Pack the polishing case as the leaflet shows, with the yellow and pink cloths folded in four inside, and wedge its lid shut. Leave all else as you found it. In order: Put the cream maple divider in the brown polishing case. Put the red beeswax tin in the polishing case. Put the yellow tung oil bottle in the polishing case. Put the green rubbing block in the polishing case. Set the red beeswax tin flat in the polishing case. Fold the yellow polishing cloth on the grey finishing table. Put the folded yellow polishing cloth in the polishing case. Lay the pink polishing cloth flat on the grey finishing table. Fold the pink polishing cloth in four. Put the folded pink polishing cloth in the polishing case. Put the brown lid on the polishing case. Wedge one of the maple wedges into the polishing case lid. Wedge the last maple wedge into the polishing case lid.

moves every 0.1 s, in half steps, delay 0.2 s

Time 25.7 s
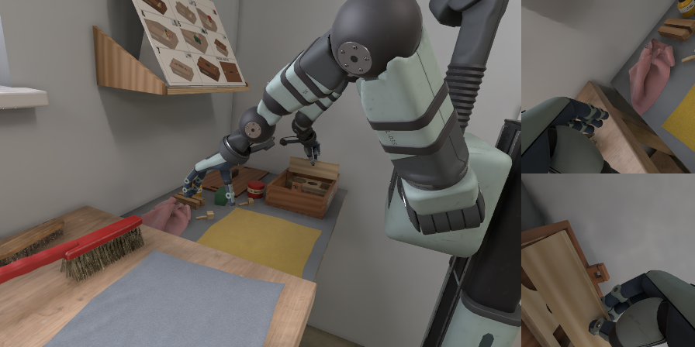C519 R562580536532595498536490593000t513533604i521545605m505545605r492536547e567488470 L480567402500600500592499462081t513510603i518411604m503411605r489410602e531486338

hold
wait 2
R502500501
R502504501
R503508499
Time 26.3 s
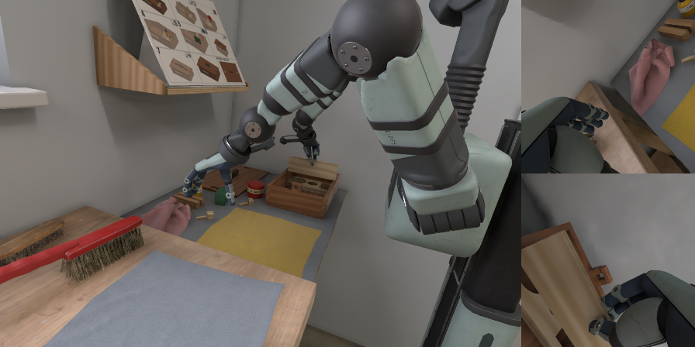C519 R561580536530595497536491593000t513533604i521545605m505545605r492536547e567488471 L480567402500600500592499462081t513510603i518411604m503411605r489410602e531486338

R503508499
R503506499
hold
hold
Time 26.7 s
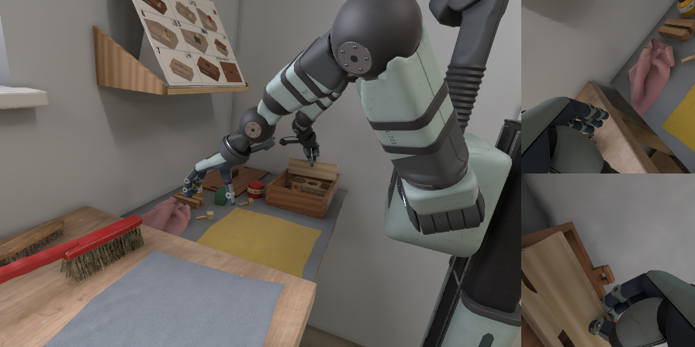C519 R561581536530595497536491593000t513533604i521545605m505545605r492536547e567489472 L480567402500600500592499462081t513510603i518411604m503411605r489410602e531486338

hold
R503492499
R503484499
R503478499
R503480499
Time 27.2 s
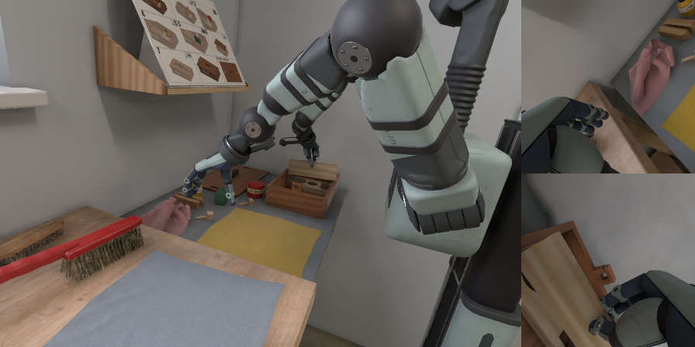C519 R561581536530595497536491593000t513533604i521545605m505545605r492536547e567488471 L480567402500600500592499462081t513510603i518411604m503411605r489410602e531486338

R502486501
hold
hold
Rt506537476i493477486
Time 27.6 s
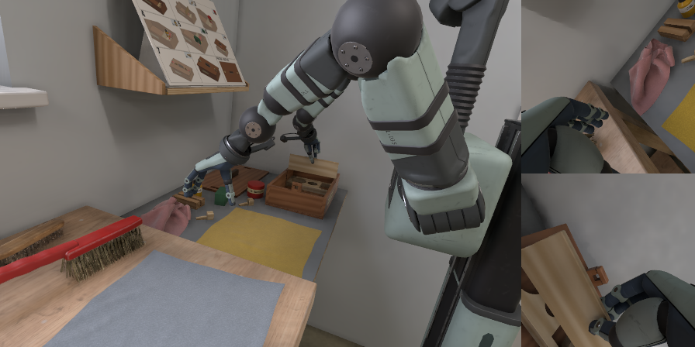C519 R561577536530595497536491593000t513533604i521545605m505545605r492536547e568487470 L480567402500600500592499462081t513510603i518411604m503411605r489410602e531486338

R501500498
R499502497502500501500
R497506496
R495508496503502499500
R495506497503502499500
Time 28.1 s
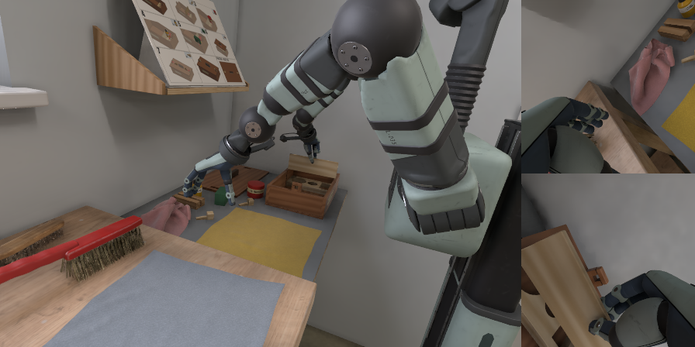C519 R561578536530595498536491593000t513533604i520545605m505545605r492536547e568487470 L480567402500600500592499462081t513510603i518411604m503411605r489410602e531486338

R498504499
R502500501502500501500
hold
R503498499
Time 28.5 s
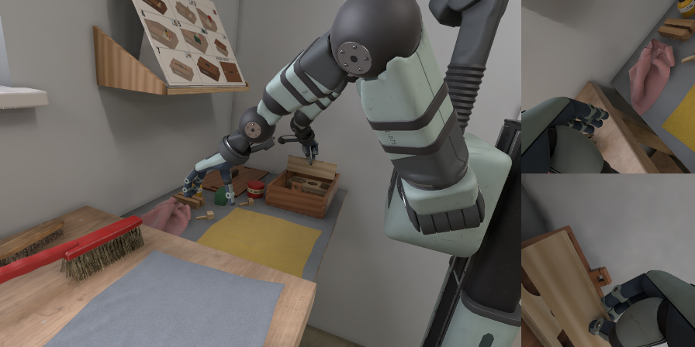C519 R560579536530595499537489592000t513533604i520545605m505545605r492536547e566489470 L480567402500600500592499462081t513510603i518411604m503411605r489410602e531486338

hold
hold
R502498501
R504498502498498499500
hold
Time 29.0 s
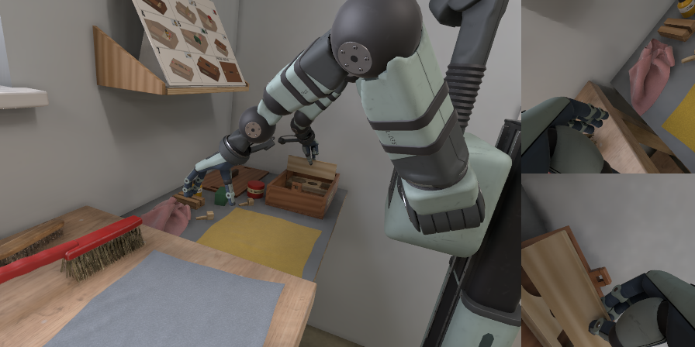C519 R560579536530595499537489592000t513533604i520545605m505545605r492536547e566489470 L480567402500600500592499462081t513510603i518411604m503411605r489410602e531486338

hold
hold
R503500499
R503506499
R503510499
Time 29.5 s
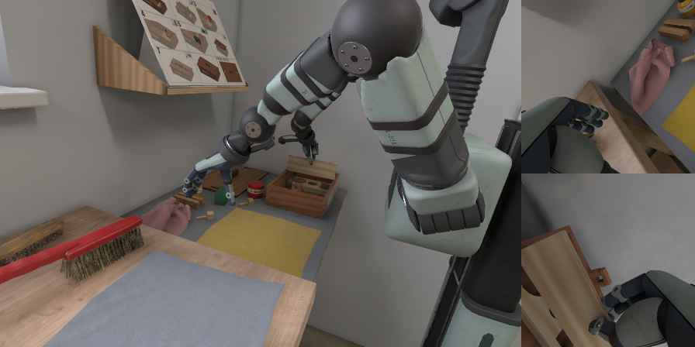C519 R560579536531595499536489593000t513533604i520545605m505545605r492536547e566488470 L480567402500600500592499462081t513510603i518411604m503411605r489410602e531486338

R502510501
R502508501
R503504499i493476485m498480486
hold
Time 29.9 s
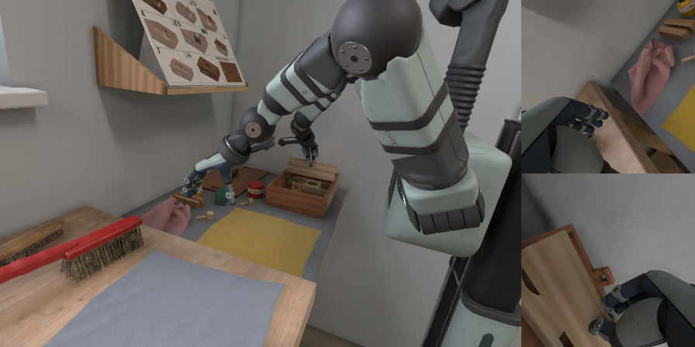C519 R560581536531595499536489593000t513533604i520545605m505545605r492536547e566490471 L480567402500600500592499462081t513510603i518411604m503411605r489410602e531486338

hold
R502514501
R502528501
R503534499
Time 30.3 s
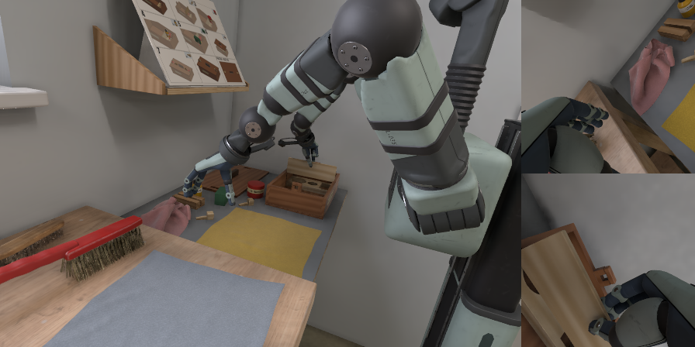C519 R560583536531595499536489593000t513533604i520545605m506545605r492536547e565490471 L480567402500600500592499462081t513510603i518411604m503411605r489410602e531486338

R503532499
R503532499500502500500
R502530501
R502526501
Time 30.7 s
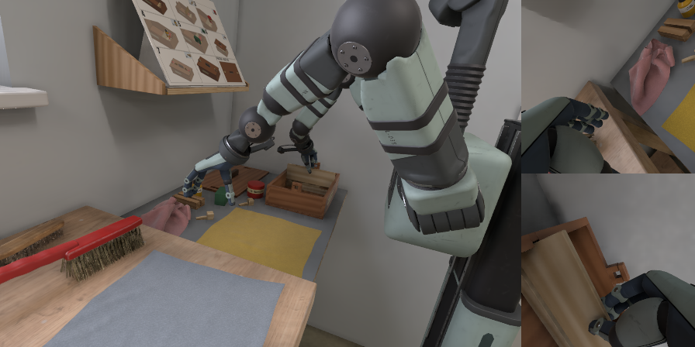C519 R560590536531595498537489592000t513533604i520545605m506545605r492536547e562494474 L480567402500600500592499462081t513510603i518411604m503411605r489410602e531486338

R503524499
R503520499
R503516499
R503514499
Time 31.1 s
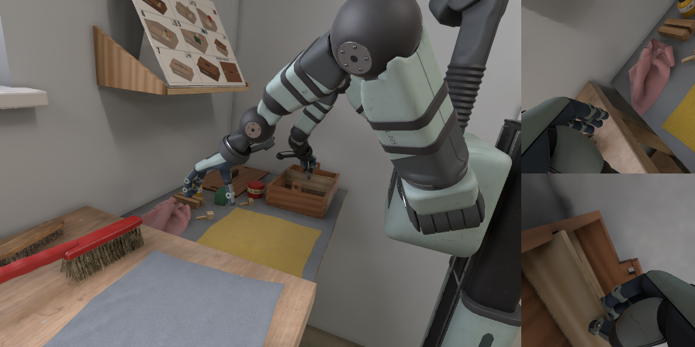C519 R560595536531595498537490592000t513533604i520545605m506545605r492536547e560498476 L480567402500600500592499462081t513510603i518411604m503411605r489410602e531486338

R502512501
hold
hold
hold
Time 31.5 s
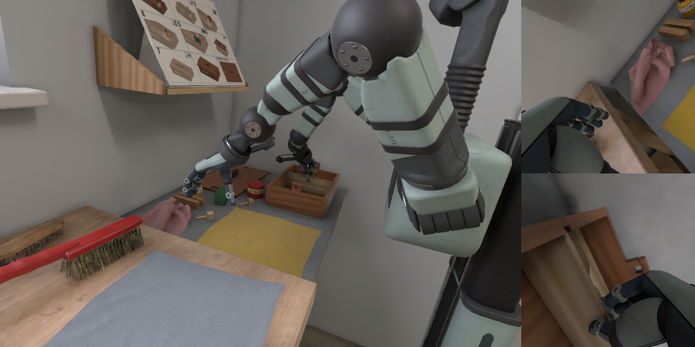C519 R560597536531595499537489592000t513533604i520545605m506545605r492536547e559499477 L480567402500600500592499462081t513510603i518411604m503411605r489410602e531486338

Rt505530484i495481490m498484490
Rt502511496i498493497m499494497
Rt500499500i500501500m500501500
hold
Ri500501500m500501500
Rt500500499i500501500m500501500
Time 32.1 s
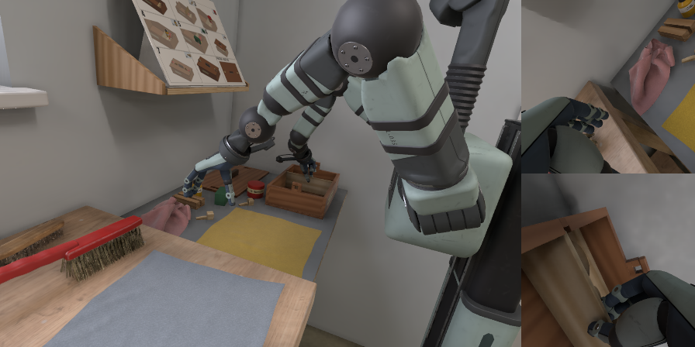C519 R560597536531595498537489592003t512530604i520546605m505547605r492536547e559499477 L480567402500600500592499462081t513510603i518411604m503411605r489410602e531486338

Rt500498500i500503500m500503500
Rt500494500i500507500m500507500r500499502
Rt501490500i500510500m500509500r500499504
Rt500489500i500511500m500511500r500498505
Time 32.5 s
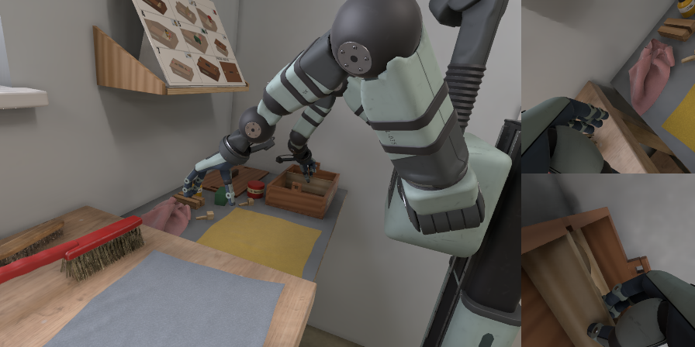C519 R560598536531595498537490592008t512528604i520549605m506550605r492536547e559500477 L480567402500600500592499462081t513510603i518411604m503411605r489410602e531486338

Rt500489500i500512500m500511500r500499505
Rt500489500i500511500m500512500r500499504
Rt500489500i500512500m500512500r500500503
Rt500488500i500511500m500512500
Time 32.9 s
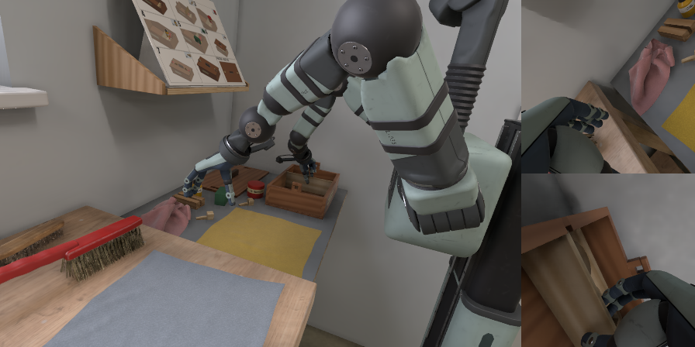C519 R560598536531595498537489592031t512517604i520561605m506561605r492534553e559500477 L480567402500600500592499462081t513510603i518411604m503411605r489410602e531486338

Rt500488500i500512500m500511500
Rt500488500i500511500m500511500
Rt500488500i500512500m500511500
Rt500490500i499507500m500510500
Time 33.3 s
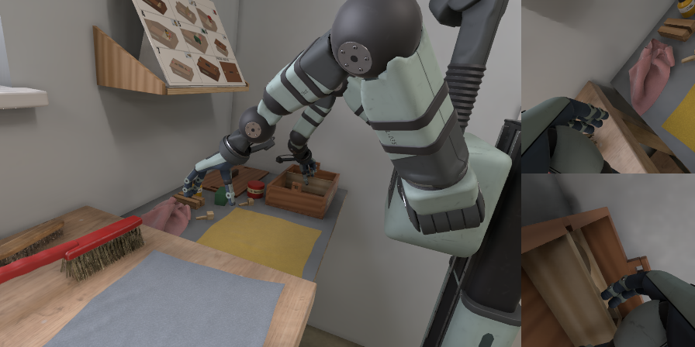C519 R560598536531595498537489592063t512502604i520577606m506577605r492534555e559500477 L480567402500600500592499462081t513510603i518411604m503411605r489410602e531486338

Ri500506500
hold
hold
hold
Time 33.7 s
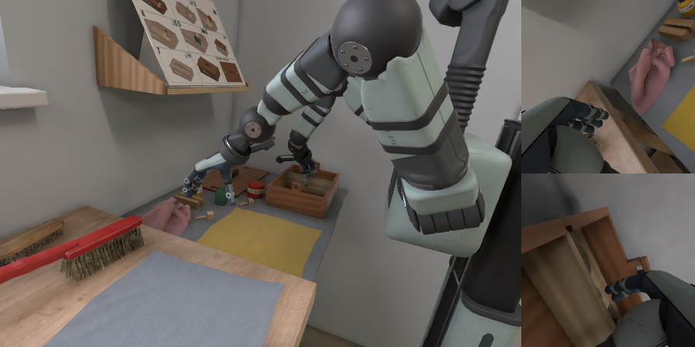C519 R560598536531595498537489592081t512492604i520587605m506587605r492534555e559500477 L480567402500600500592499462081t513510603i518411604m503411605r489410602e531486338

R501494498
R501468498
R493442497499494502500
R463440485497476507500
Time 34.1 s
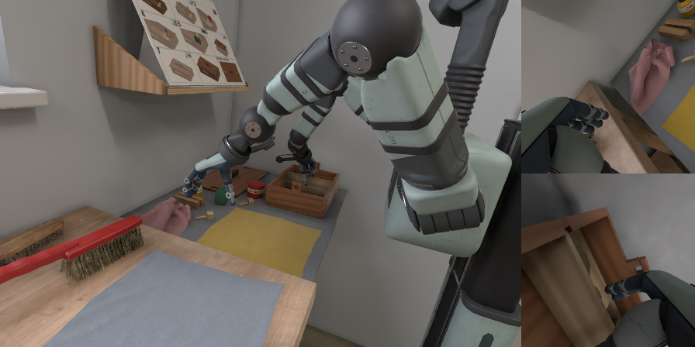C519 R560597536531595498537490592081t512492604i520586606m506587605r492534555e559499477 L480567402500600500592499462081t513510603i518411604m503411605r489410602e531486338

R434456471492456512500
R415476465491444514500
R411492465491440514500
R408500466491440515500
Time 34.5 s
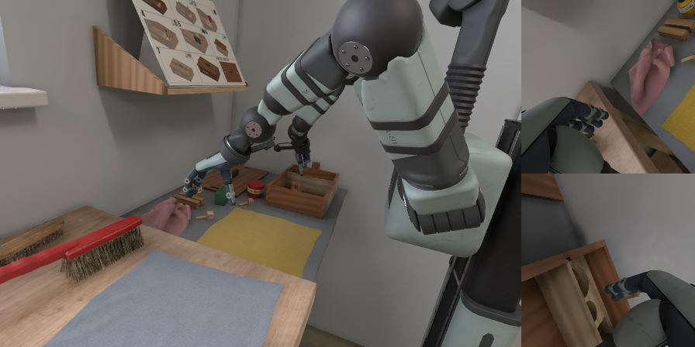C519 R547586531524597502511495599081t512492604i520586606m506587605r492534555e566489469 L480567402500600500592500462081t513510603i518411604m503411605r489410602e531486338

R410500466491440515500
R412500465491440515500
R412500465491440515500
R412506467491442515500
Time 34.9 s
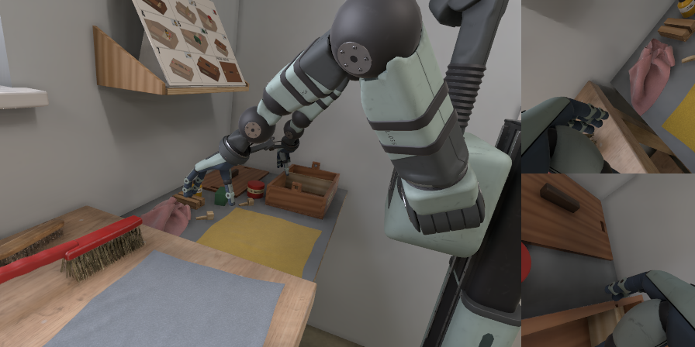C519 R530586525514599504472500596081t512492604i520586606m506587605r492534555e567487468 L480567402501600500592499462081t513510603i518411604m503411605r489410602e531486338

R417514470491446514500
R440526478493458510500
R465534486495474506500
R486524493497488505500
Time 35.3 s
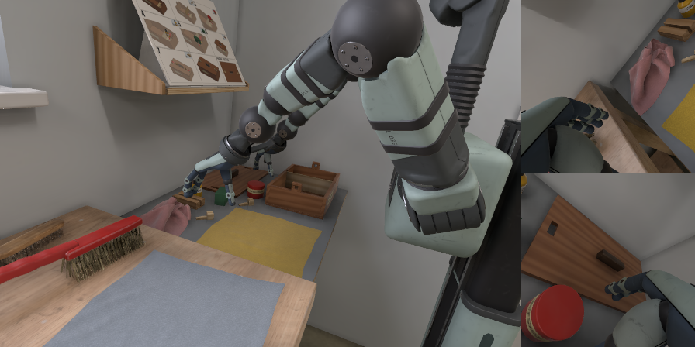C519 R511588518503600501436501577081t512492604i520586606m506587605r492534555e568488472 L480567402500600500592499462081t513510603i518411604m503411605r489410602e531486338

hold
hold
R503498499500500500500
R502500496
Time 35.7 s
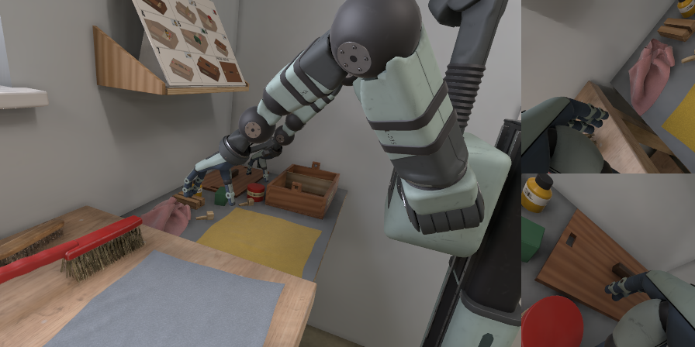C519 R507592517500600500430500571081t512492604i520586606m506587605r492534555e566491476 L480567402500600500592499462081t513510603i518411604m503411605r489410602e531486338

R501500478
R501502461
R501514461
R502528472
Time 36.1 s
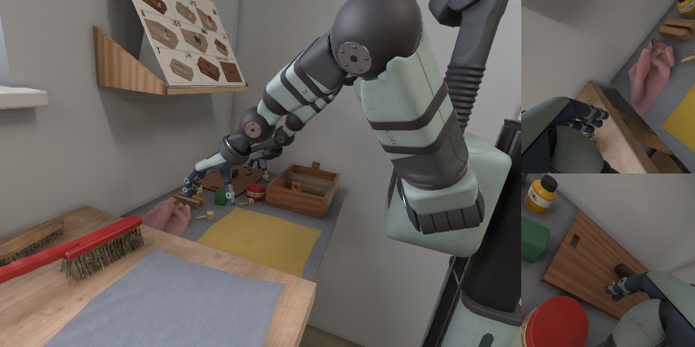C519 R507592513500600500430500571081t512492604i520586606m506587605r492534555e565491473 L480567402500600500592499462081t513510603i518411604m503411605r489410602e531486338

R502538486
R502536496t500499500
R504522500t500498500
R504506500t500498499
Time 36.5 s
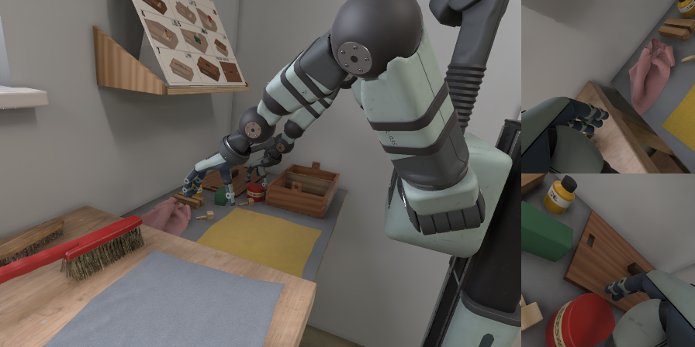C519 R507599509501600500430501571080t513493604i520586606m506587605r492534555e562495472 L480568402501600500592499462081t513510603i518411604m503411605r489410602e531486338

Rt500497499
hold
Rt499502500i499500500m500499500
Rt499506500i500497500m500495500
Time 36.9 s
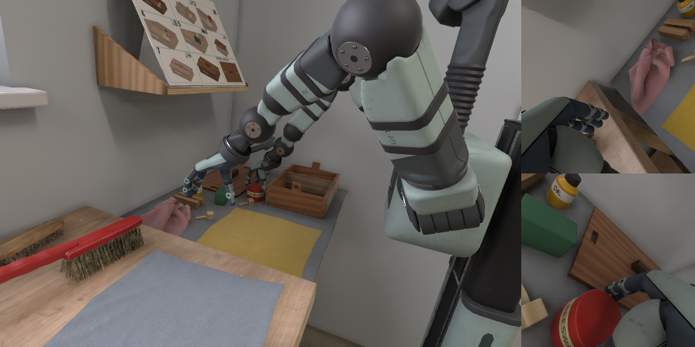C519 R507600509500600500430500571080t513494604i520585606m506587605r492534555e561495472 L480567402500600500592499462081t513510603i518411604m503411605r489410602e531486338

Rt499510500i500493500m500492500
Rt500511500i500491500m500489500
Rt500506500i500494499m500489500
Rt500505500i500500499m500495500
Rt500510500i500499500
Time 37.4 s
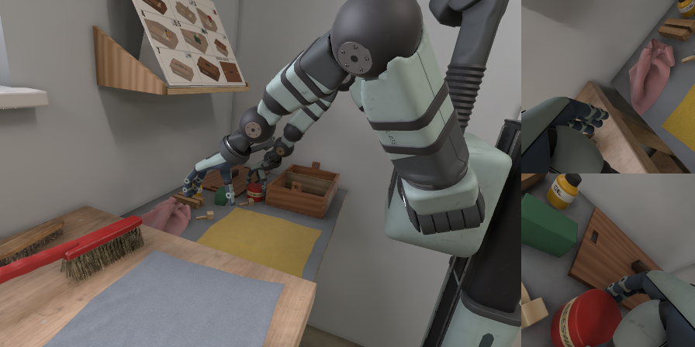C519 R507600509500600500430500571061t513503604i520577606m506577605r492534555e561495472 L480567402500600500592499462081t513510603i518411604m503411605r489410602e531486338

Rt502530497i499491501m500489499r500500498
Rt503544488i499481500m499480496
Rt504547485i498477499m499476495r500500497
R502494501i498476498m499474494
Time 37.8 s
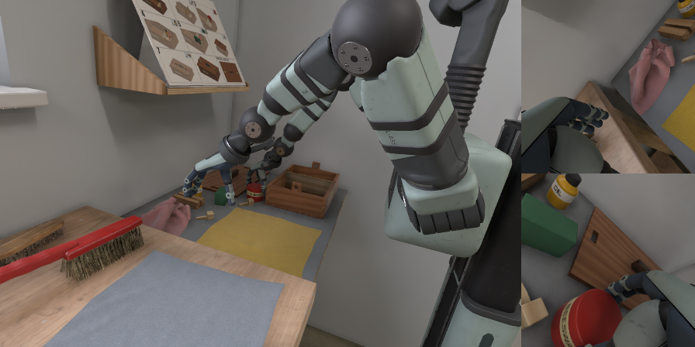C519 R507600509500600500430500571058t513506605i520578606m506577605r492534554e561495472 L480567402500600500592499462081t513510603i518411604m503411605r489410602e531486338

R502466501i498475498r500500498
R503432504r500500498
R506412505500502500500t502539488i499480499m501478496r500500498
R516410512500506500500t501532493i499485500m501482497r500500498
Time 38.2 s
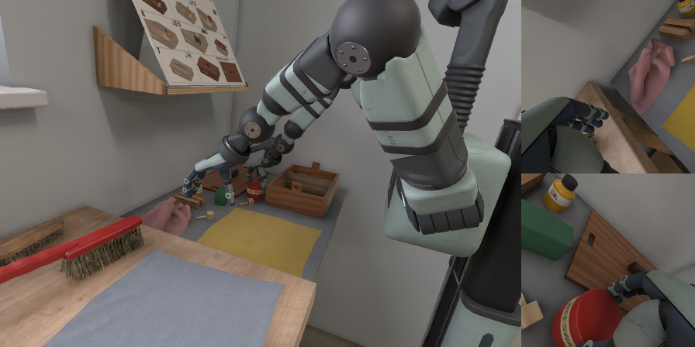C519 R507594509500600500430500571057t513508605i519577606m504577605r492534551e565491471 L480568402501600500592499462081t513510603i518411604m503411605r489410602e531486338

R537424530500512500500t500523496i500489500m501487498r500500498
R559440554500520500500t500516498i500494500m500490499r500501498
R578464574500526500500t499511499i500496500m500492499r500501498
R591484585500530500500t499510499m500493499e532484526
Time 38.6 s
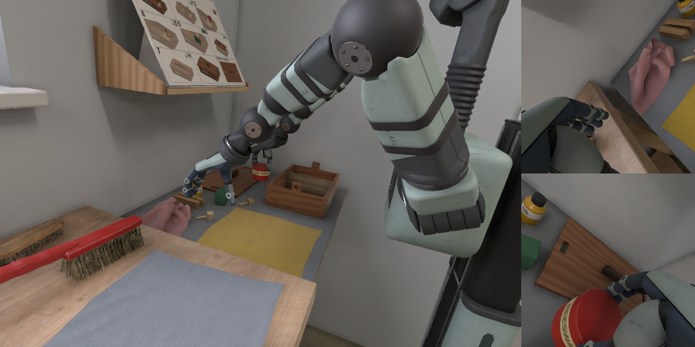C519 R514578515500600500436500577058t513507605i520578606m506578605r492534549e575481470 L480567402500600500592499462081t513510603i518411604m503411605r489410602e531486338

R595492589500532500500t500517499i499492501m500489499r500501499
R596492587500534500500t502530495i499486501m500483498r500501500
R594492586500532500500t504544487i498478499m499476495
R595494584500532500500t504546484i498476498m499474494
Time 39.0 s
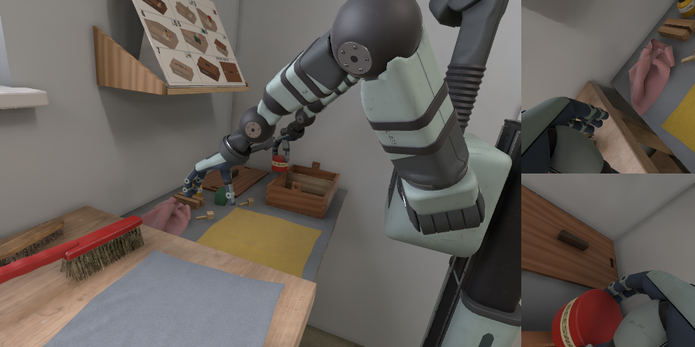C519 R531575531500600499453501588059t512506605i520577606m506577605r492535547e581478475 L480567402500600500592499462081t513510603i518411604m503411605r489410602e531486338

R586504576502530501500t505546484
R573520565503524499500i498476498m500474494r500501499
R547538542501516498500t504542486i498478498m500475495
R522552519t503536491i498483499m500480497
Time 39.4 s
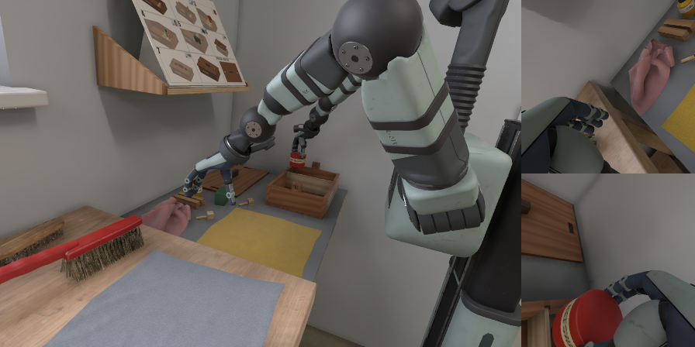C519 R551577550500600500475500597057t512508605i520577606m505577605r492536547e588479486 L480567402500600500592500462081t513510603i518411604m503411605r489410602e531486338

R507554503t502528495i499487500m500484498
R503546499t501519498i499492500m501489499
R502526496t501514499i499495501m501491500
Rt501510499i499497500m501493499
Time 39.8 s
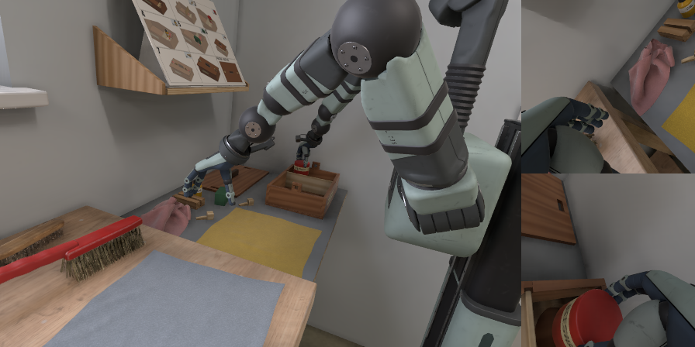C519 R554588553500600499479501598058t512507605i520577606m505577605r492537547e584484492 L480567402501600500592499462081t513510603i518411604m503411605r489410602e531486338

Rt501512499i499495500m500492499
Rt501523497i499489500m500486498r500499501
Rt502537491i499481500m500479497
Rt504547485i498476499m500474495
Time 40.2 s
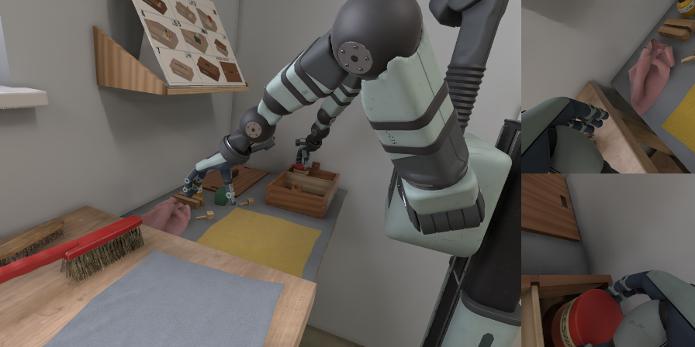C519 R554589552500600499478501598059t513506604i520577605m505577605r492536547e583485493 L480567402500600500592499462081t513510603i518411604m503411605r489410602e531486338

Rt504547484
Ri498476497m499474494
Rt504545485i498478498m499475495r500501499
Rt503539489i498481499m499479496
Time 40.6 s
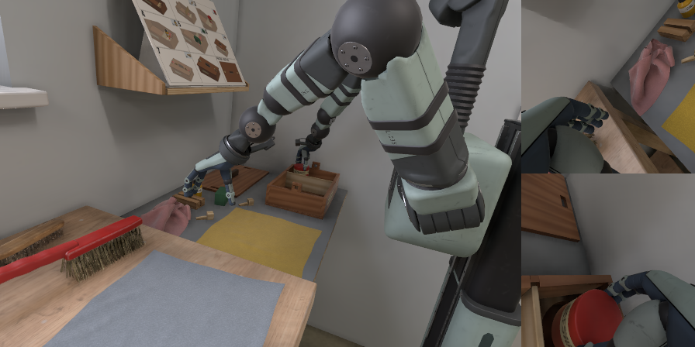C519 R554589552500600499478501598057t513507605i520576606m506577605r492536548e583485493 L480567402500600500592499462081t513510603i518411604m503411605r489410602e531486338

Rt502531493i498486499m500483497
R501498498t501523497i499490500m500487499
R498498499t500514498i499495500m501491499
R495500497499502502500t500511499i499496500m501493499
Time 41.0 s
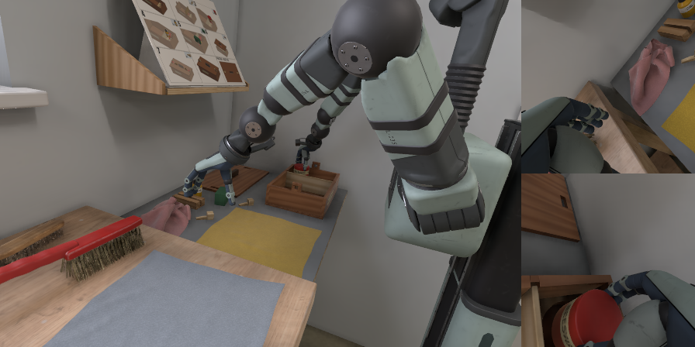C519 R554589552500600499478501598057t513507605i520577605m505577605r492537547e583485493 L480567402500600500592499462081t513510603i518411604m503411605r489410602e531486338

R495504497498502504500t500509500i499497501m501494500
R496506498t500515499i499494500m500491499r500499501
R500508500t501526496i499488500m500486498
R501508498t503540490i499481499m500478496
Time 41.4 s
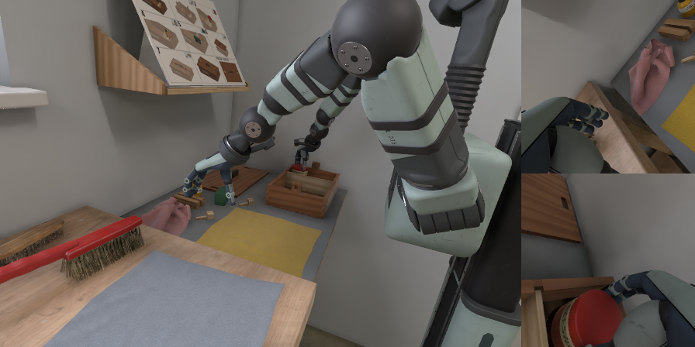C519 R553590552499600499479501598059t512505604i520577606m506577605r492537547e583485493 L480567402500600500592499462081t513510603i518411604m503411605r489410602e531486338

R501510498t504548484i498476498m499474494
R503508499i498476498
R503508499
R503508499t504541488i499480499m500477496r500501499
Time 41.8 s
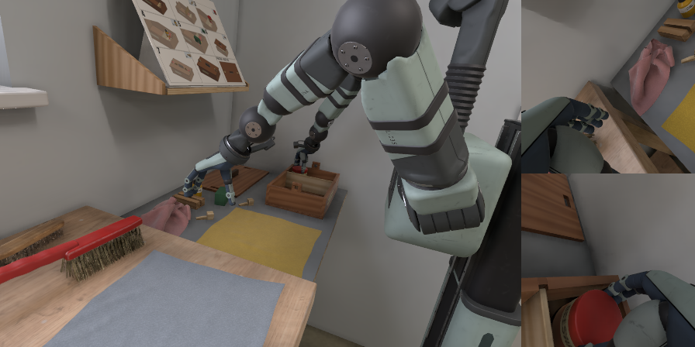C519 R552593552499600499479501598057t512507604i519576605m505577605r492536548e582487495 L480567402500600500592499462081t513510603i518411604m503411605r489410602e531486338

R501510498t503534492i499484500m501481497
R501510498t502526495i499489500m501485498
R501508498t501518498i499492500m501489499
R501508498t500514499i499494501m500491500
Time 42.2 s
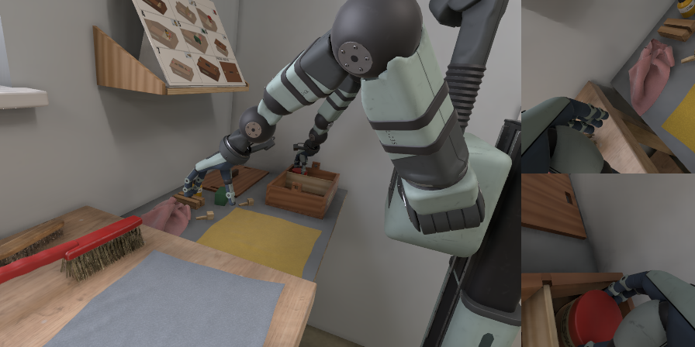C519 R552595552499600498479501598057t512507605i520577605m506577605r492537547e581489496 L480567402500600500592499462081t513510603i518411604m503411605r489410602e531486338

R503508499t500511499i499496500m500493499
R503508499t501514499i499494500m500491499
R501508498t501523497i499490500m500487498r500499501
R501508498t503537492i499482500m500480497
